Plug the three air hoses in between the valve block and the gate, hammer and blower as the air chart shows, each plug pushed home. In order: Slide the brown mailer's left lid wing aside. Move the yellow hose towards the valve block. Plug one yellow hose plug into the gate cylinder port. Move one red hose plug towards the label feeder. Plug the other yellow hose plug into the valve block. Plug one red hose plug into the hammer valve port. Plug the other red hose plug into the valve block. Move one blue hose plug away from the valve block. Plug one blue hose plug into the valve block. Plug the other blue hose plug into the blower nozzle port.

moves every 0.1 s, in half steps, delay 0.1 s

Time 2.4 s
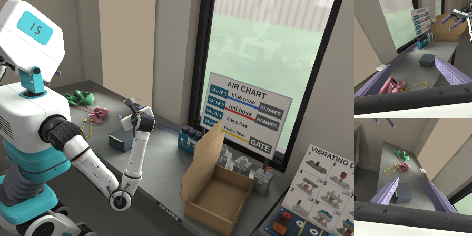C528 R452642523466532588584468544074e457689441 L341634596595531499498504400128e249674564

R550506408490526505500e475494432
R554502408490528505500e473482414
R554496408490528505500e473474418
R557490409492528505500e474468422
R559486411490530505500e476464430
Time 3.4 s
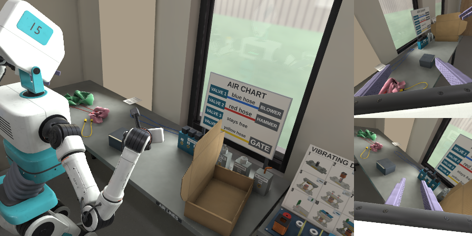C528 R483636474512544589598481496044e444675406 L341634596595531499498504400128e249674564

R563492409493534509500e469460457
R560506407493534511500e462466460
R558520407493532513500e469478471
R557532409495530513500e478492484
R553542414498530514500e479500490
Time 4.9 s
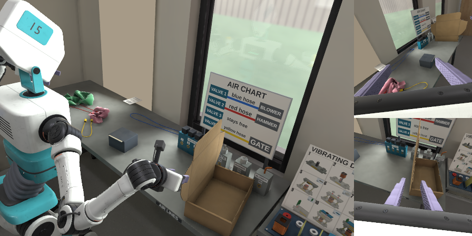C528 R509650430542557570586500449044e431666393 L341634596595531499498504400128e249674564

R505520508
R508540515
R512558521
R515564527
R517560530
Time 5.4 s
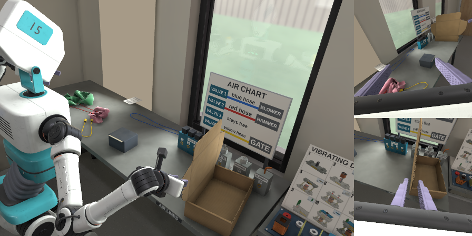C528 R512660434542557570586500449028e429670394 L341634596595531499498504400128e249674564

R517552530
R517544530
R515534525
R512522519
R507512511
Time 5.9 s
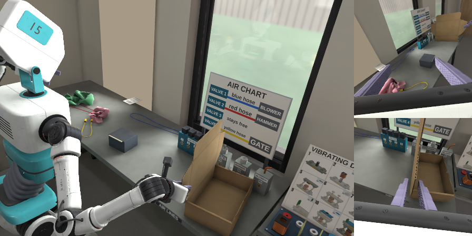C528 R516672442542557571586500449028e427676397 L341634596595531499498504400128e249674564

hold
hold
R500498498500500500472
hold
R500500500
hold
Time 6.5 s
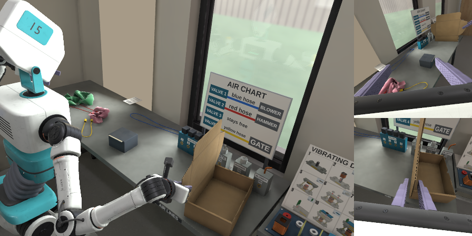C528 R517673442542557570586500449015e427677397 L341634596595531499498504400128e249674564

hold
hold
R498500498
R493500493
R486500485
R480500482
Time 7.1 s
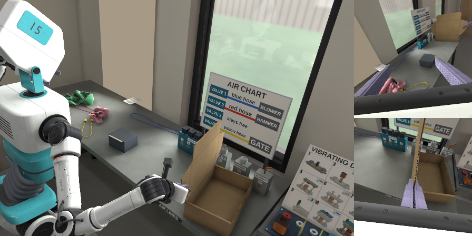C528 R516673441542557570586500449002e426677397 L341634596595531499498504400128e249674564

R478500480
R478500480
R480500480
R482500484
R487502487
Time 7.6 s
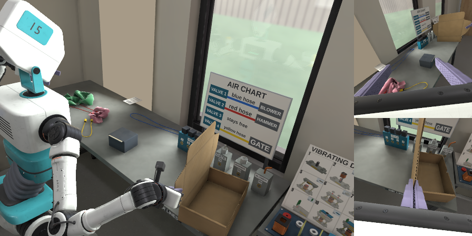C528 R510673436542557570586500449002e422678396 L341634596595531499498504400128e249674564

R493500493
hold
hold
R500500500500500500524
hold
hold
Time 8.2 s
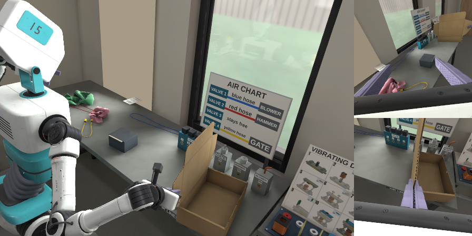C528 R509673435542557571586500449002e420678396 L341634596595531499498504400128e249674564

hold
hold
hold
R498498498
R492494485
R482488468
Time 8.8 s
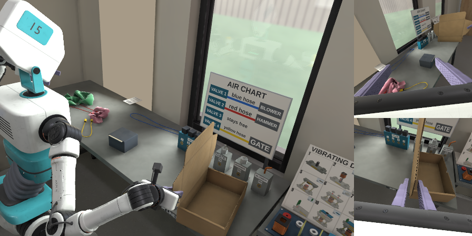C528 R508673434542557571586500449026e420678396 L341634596595531499498504400128e249674564

R468478447
R455472436502498500496
R444476450506492501500
R440484482508486501500e470490487
R441494530508480501500e463498492
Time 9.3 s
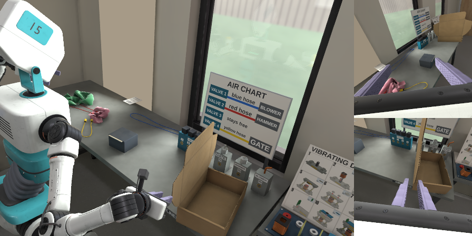C528 R497667421539555574588501452026e416676394 L341634596595531499498504400128e249674564

R443502570506476501500
R454510593504476502500
R465514602504478500500
R471516606502480500500
R475516605500482500500
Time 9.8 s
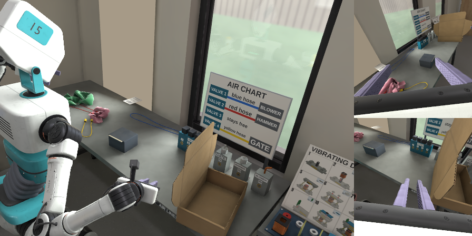C528 R484669443523552582596503471022e410680395 L341634596595531499498504400128e249674564

R479516605500482500500
R481518607500482500500
R483518606500484500500
R485518606498484500500
R485518606498484498500
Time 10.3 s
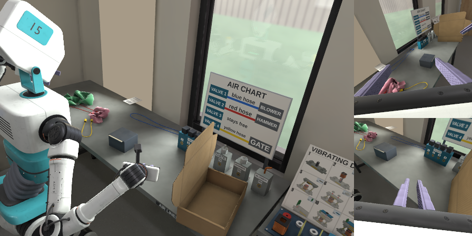C528 R479674472510553584599503487022e414684399 L341634596595531499498504400128e249674564

R485518606500486498500
R481516605500486498500
R475516603498486498500
R469516602498486498500
R466514600498486498500e560488518
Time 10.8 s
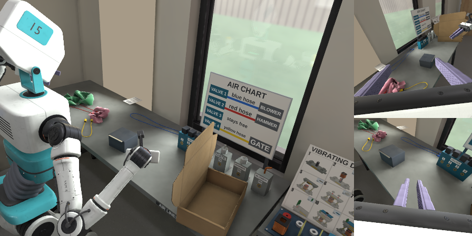C528 R473679501498555583600502501022e426683401 L341634596595531499498504400128e249674564

R460512599498486498500e567482521
R456510597498488496500
R450510596496488496500
R445508590496488498500
R448506578498488498500
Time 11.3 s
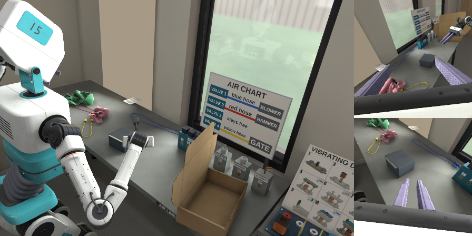C528 R460682527488558580599501514022e446675407 L341634596595531499498504400128e249674564

R451506568500490498500
R452504559500492498500
R457502549498492498500e549470547
R461502544498494498500e527534562
R457502547500494500500e516564575
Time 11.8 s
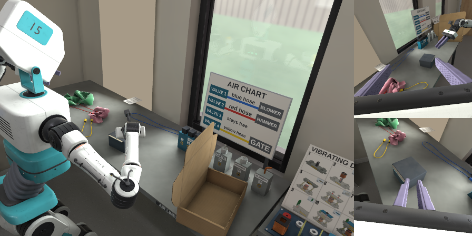C528 R447683544482561577597500523022e465660417 L341634596595531499498504400128e249674564

R441504555498492500500e514570597
R426502564496490498500
R416500565496490496500
R414500562496490496500
R412498558496490498500
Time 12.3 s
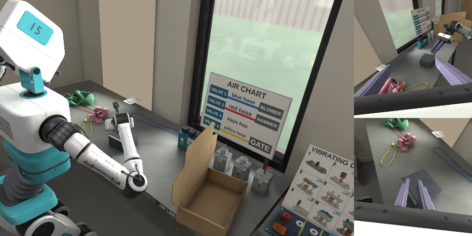C528 R428684560476564573595500531022e468677446 L341634596595531499498504400128e249674564

R409498554494492499500
R407498550494492499500
R405498548496492498500
R408510546496492498500
R414528543496494498500
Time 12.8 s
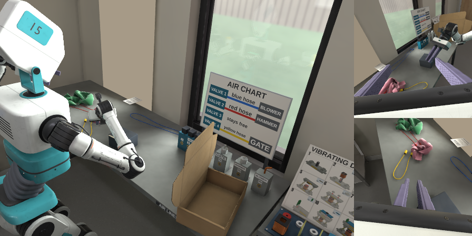C528 R402684574472568568592500539022e462683480 L341634596595531499498504400128e249674564

R435546535498496498500
R460558524
R481552514500498502500
R493536507
R498518502
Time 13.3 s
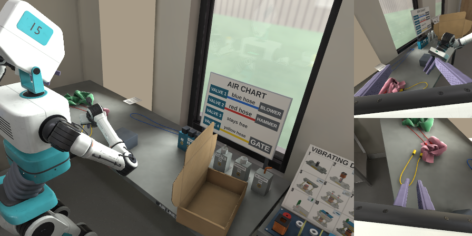C528 R389697582470570565591500542022e453687490 L341634596595531499498504400128e249674564

hold
hold
R497512508
R494524517
R489538527
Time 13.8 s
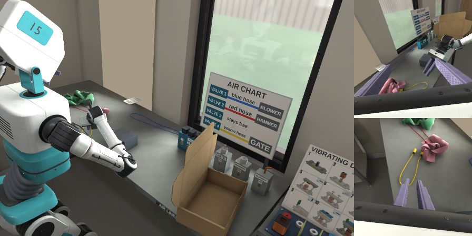C528 R389700583470569565591500542022e452689489 L341634596595531499498504400128e249674564

R483548532
R483548532
R489542525
R492530517
R495520511
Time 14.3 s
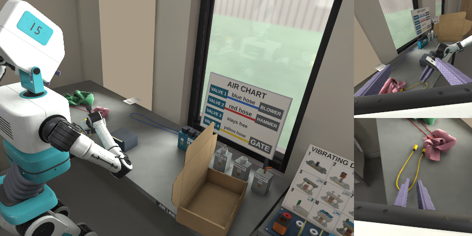C528 R385712591470569565591500542022e447692491 L341634596595531499498504400128e249674564

R499510506
hold
hold
R500500500500500500478
hold
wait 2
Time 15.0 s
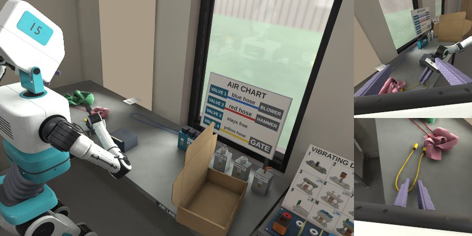C528 R385714592470569565591500542014e446693491 L341634596595531499498504400128e249674564

R500496498
R503486488
R508472477
R512452464
R514432458
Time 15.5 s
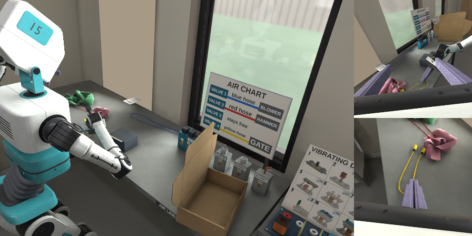C528 R385710590470569566591500542001e447692490 L341634596595531499498504400128e249674564

R517412470502502500500
R517398486504502502500
R516392498504502502500
R517390504504504502500
R519392508504504502500e505450550
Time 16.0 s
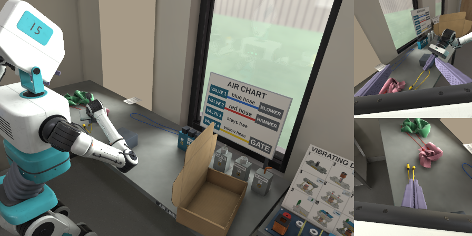C528 R390686583470567568592500540001e453684494 L341634596595531499498504400128e249674564

R521392508504504504500
R527392505504504502500
R530392503504504502500
R536396500504506502500
R542400498506506501500
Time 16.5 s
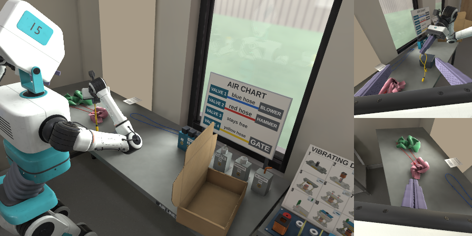C528 R397656584472564572593500537001e456668506 L341634596595531499498504400128e249674564

R550402495506506501500
R559408492504506502500e533430490
R569416487504506502500e536436478
R578426480504508502500e542444461
R588442474502508502500e546450445
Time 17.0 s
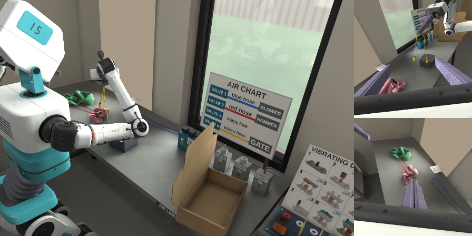C528 R412630582475561576595500531001e464650506 L341634596595531499498504400128e249674564

R595456470502508500500e538472446
R601474465502506500500e530498446
R603490463500506500500
R605502463500508500500
R602510461500508500500e526510427
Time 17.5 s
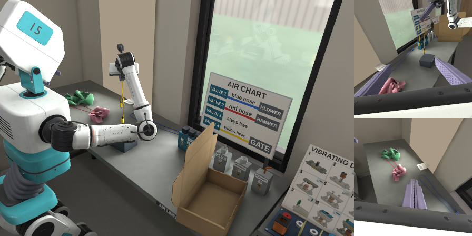C528 R438619573480559578597500525000e474644491 L341634596595531499498504400128e249674564

R602514459500506498500e525504417
R602516459500506500500
R600520461500506500500
R598526461500506500500
R598528459500506500500
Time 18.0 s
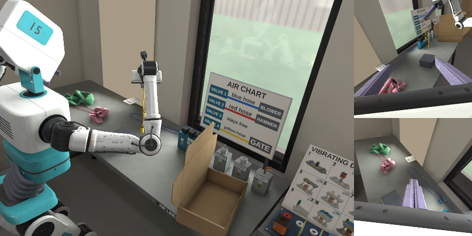C528 R466623562485559579598500519000e479648471 L341634596595531499498504400128e249674564

R598530459500506500500
R598532461500506500500
R596536461500506500500
R594538460502506498500
R594538460502506498500e497510472
